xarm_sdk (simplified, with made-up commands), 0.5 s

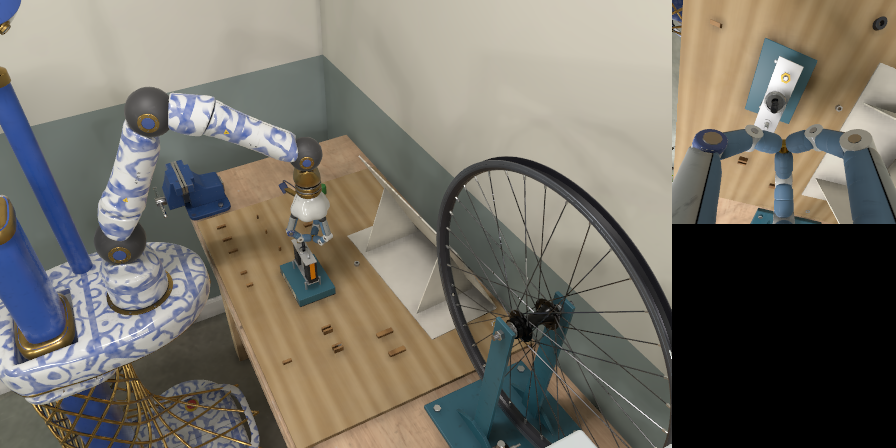R 480 -116 178, 0 0 -100, 99 -15 0, 6, tips 0 -11 132, 10 5 132, -10 5 132. Base. Camera 127 -1099 1140, 29 69 -66, 90 -42 -4
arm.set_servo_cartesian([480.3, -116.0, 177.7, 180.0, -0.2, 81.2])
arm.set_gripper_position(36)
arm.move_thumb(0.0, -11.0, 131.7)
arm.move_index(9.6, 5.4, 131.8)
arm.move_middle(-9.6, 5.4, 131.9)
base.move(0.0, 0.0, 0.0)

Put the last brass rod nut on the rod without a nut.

arm.set_servo_cartesian([464.9, -138.4, 161.3, 180.2, 0.2, 78.5])
arm.set_gripper_position(0)
arm.move_thumb(0.0, -8.9, 130.7)
arm.move_index(5.7, 3.5, 129.8)
arm.move_middle(-5.8, 3.4, 129.8)
base.move(0.0, 0.1, 0.0)
